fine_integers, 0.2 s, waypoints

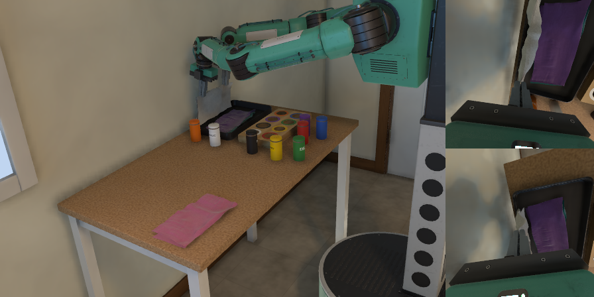R 807 -68 150, 18 0 -98, -98 0 -18, 2. L 808 99 150, 18 1 -98, -98 0 -18, 2. Base. Camera -386 1547 779, 55 -72 -43, -81 -58 -8
80729,-6751,14980,-21233,21346,-1948,177,80770,9856,15020,-21196,21273,-1778,173,0,0,0

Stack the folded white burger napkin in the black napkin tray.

80675,-6784,13827,-21143,21256,-2131,0,80670,9869,13894,-21087,21160,-2000,0,-2,11,-1
